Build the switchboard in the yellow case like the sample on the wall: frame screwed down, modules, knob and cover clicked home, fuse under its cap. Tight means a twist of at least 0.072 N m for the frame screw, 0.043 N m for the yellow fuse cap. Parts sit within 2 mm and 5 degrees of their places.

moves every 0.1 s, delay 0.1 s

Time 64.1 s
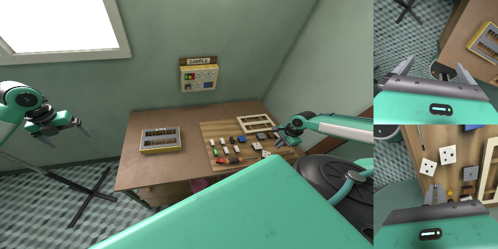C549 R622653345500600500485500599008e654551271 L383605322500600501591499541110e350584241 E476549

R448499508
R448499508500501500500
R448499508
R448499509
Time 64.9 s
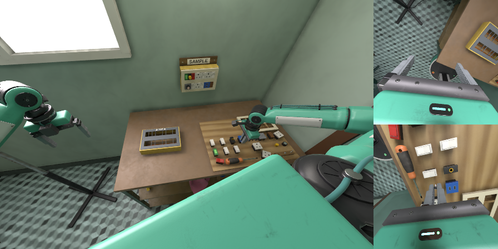C549 R576653353500600500486500599008e644558304 L383605322500600501591500541110e350584240 E476549

R448499508e474507546
R448499508
R448498510
R448499508500501500500
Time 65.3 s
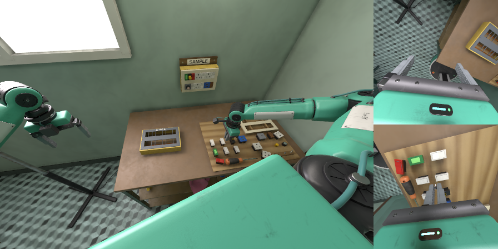C549 R553654357500600500486500599008e631562323 L383606322500600501591500541110e350584240 E476549

R448499508
R448499508
R448499508e457504535
R448498509
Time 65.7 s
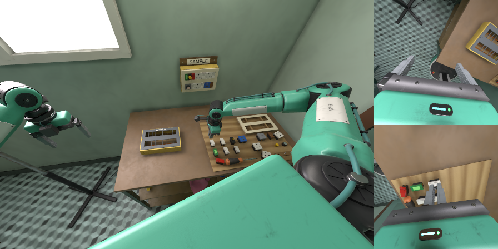C549 R529654361500600500487500599008e613565340 L383606321500600501591500541110e350584240 E476549

R449498509
R449499508
R449499508
R449499508
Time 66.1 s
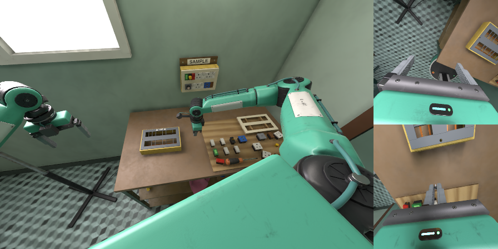C549 R506654365500600500487500599008e593568350 L383606321500600501591500541110e351584240 E476549

R451501508501501501500e451505516
R456504507
R470508505
R484511502
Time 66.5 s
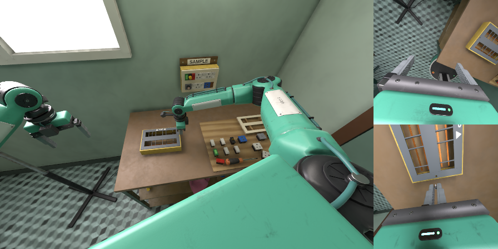C549 R489655368500600500488500599008e578570355 L383606321500600501591499541110e351584240 E476549

R494507501
hold
hold
R502499499500500500500
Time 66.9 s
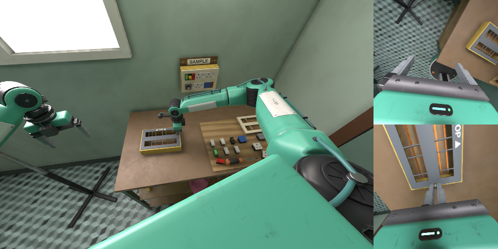C549 R486658369500600500488500599008e573572356 L383606321500600501591499541110e351584240 E476549

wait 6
R501499499
hold
hold
R501499499
hold
hold
hold
hold
hold
R501503499
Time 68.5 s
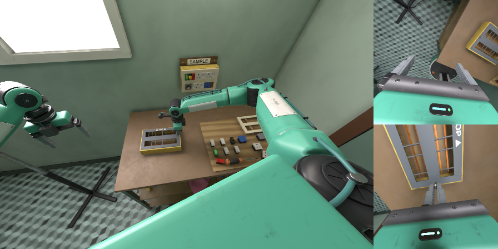C549 R486658369500600500488500599008e574572356 L383606321500600501591499541110e351584240 E476549

R500506499
R500506499
R501504499
R501503499
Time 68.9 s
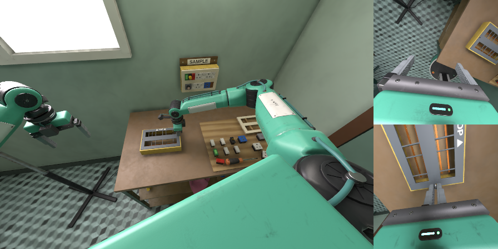C549 R486661369500600500488500599008e573573356 L383606321500600501591499541110e351584240 E476549

R501502499
R500502500
hold
hold
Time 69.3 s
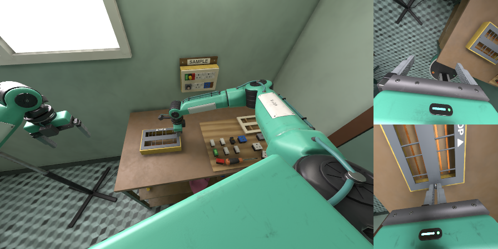C549 R486662369500600500488500599008e573574356 L383606321500600501591499541110e351584240 E476549

hold
R501502498
R501505498500500500514
R501504499
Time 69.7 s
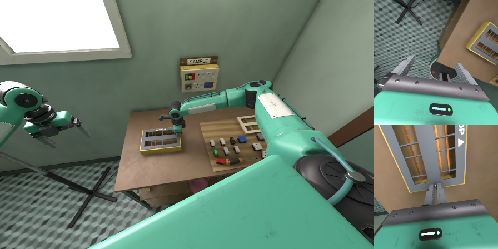C549 R486663369500600500488500599018e573575356 L383606321500600501591499541110e351584240 E476549

hold
hold
R501497499
R503489499
R507481498
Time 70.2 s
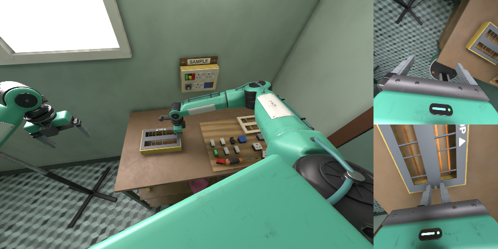C549 R486663369500600500488500599022e573575355 L383606321500600501591499541110e351584240 E476549

R520478496500499500503e520487498
R535480494e532483495
R546488492e540488490
R550495491
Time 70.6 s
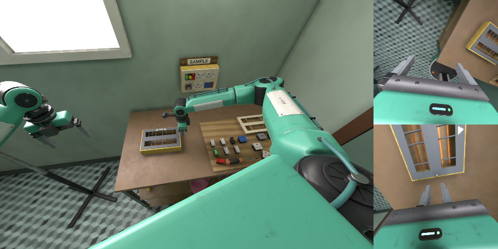C549 R498654367500600501487499599025e588568353 L383606321501600501591499541110e351584240 E476549

R552499491
R551500491
R551500491
R551500491
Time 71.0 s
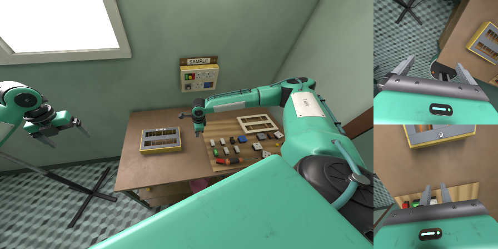C549 R520654363499600500487500599025e608566343 L383606321500600501591499541110e351584240 E476549

R551499491
R551499491e538491470
R551500491e535489469
R550499491e534491466
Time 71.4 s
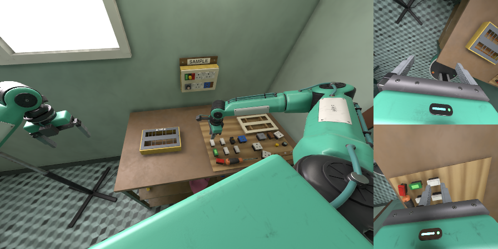C549 R543654360499600500487500599025e626562329 L383606321500600501591499541110e350584240 E476549

R551499490
R551500491
R551500491500499500500
R551499491
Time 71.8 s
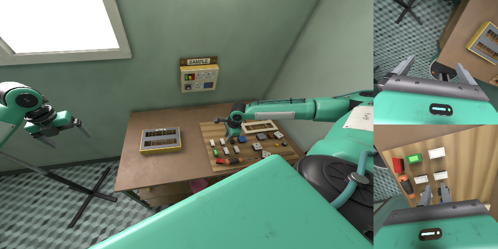C549 R566654356499600500487500599025e640559311 L383606322500600501591499541110e350584240 E476549

R550499490
R551499490
R550499491
R550499491e514494464
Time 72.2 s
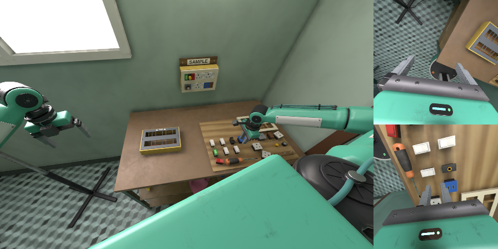C549 R589654352499600500486500599025e649555293 L383606322500600501591499541110e350585240 E476549

R551499491e511497465
R551499491
R551499491
R550499491
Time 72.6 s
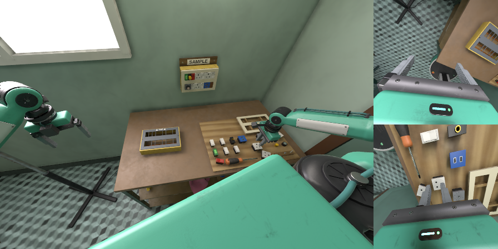C549 R611654349499600500486500599025e653553277 L383606322500600501591499541110e350584240 E476549

R550499491e503498477
R551499491e503498477
R550500491500499500500e502498481
R548504491e501497487
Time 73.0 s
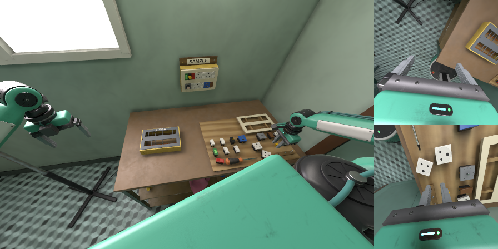C549 R634654345499600500486500599025e654551267 L383606322500600501591499541110e350584240 E476549

R540515492e500501499
R530525494e500505507
R516525497e499505514
R505519498e499502512
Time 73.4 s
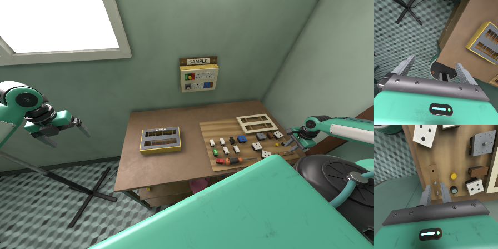C549 R649661343499600500485500599025e654552267 L383606322500600501591499541110e350585241 E476549

R500510498
hold
hold
hold
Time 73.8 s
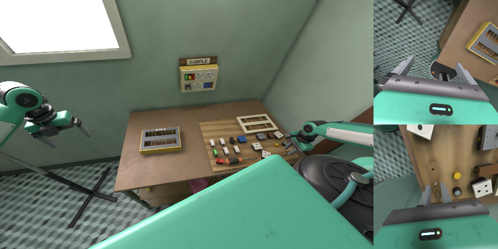C549 R651666343499600500485500599025e654553270 L383606322500600501591499541110e350584240 E476549

hold
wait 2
R498499500
hold
hold
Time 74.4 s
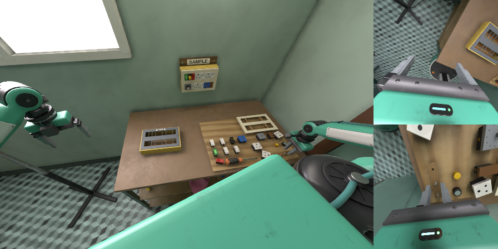C549 R651667343499600500485500599025e654553270 L383606322500600501591500541110e350584241 E476549

hold
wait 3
R499504498
R500509497
R500511498
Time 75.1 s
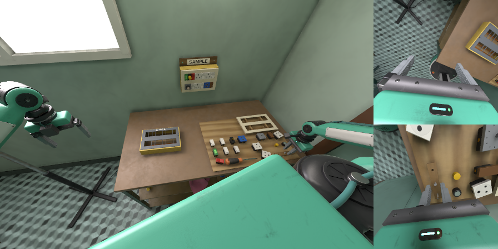C549 R650668343499600500485500599025e654553272 L383606322500600501591499541110e350584241 E476549

R500509499
R500504499
hold
hold
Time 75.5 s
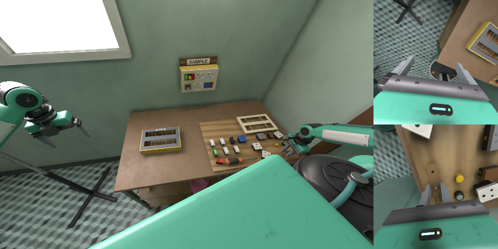C549 R650672342499600500485500599025e653554274 L383606322500600501591500541110e350584240 E476549

R500499499500500499497
hold
R499499499500500500497
hold
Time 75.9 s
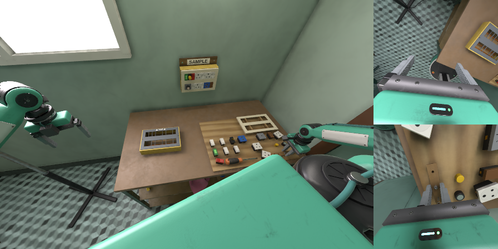C549 R651672343500600500485500599019e653554274 L383606322500600501591500541110e350584240 E476549

R499498499501500500497
hold
R500499499500500500497
hold
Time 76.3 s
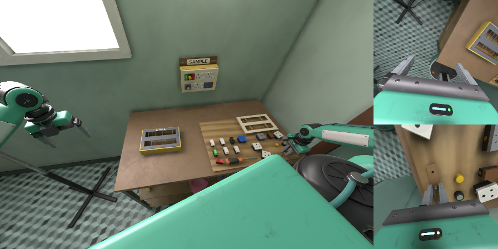C549 R650672343500600500485500599013e653553274 L383606322500600501591500541110e350584240 E476549

R500499499500500500497
hold
R499498499500500500497
hold
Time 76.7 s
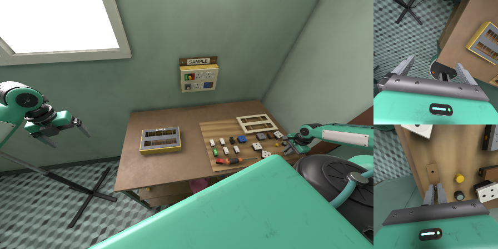C549 R650672343500600500485500599008e653553274 L383606322500600501591500541110e350584240 E476549

R500499499
hold
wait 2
R499488498
R498476499
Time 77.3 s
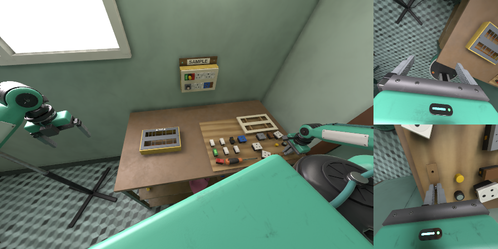C549 R650671343500600500485500599008e654553273 L383606322500600501591500541110e350584240 E476549

R493464499e502495479
R484459499e502496478
R468469501
R454484504
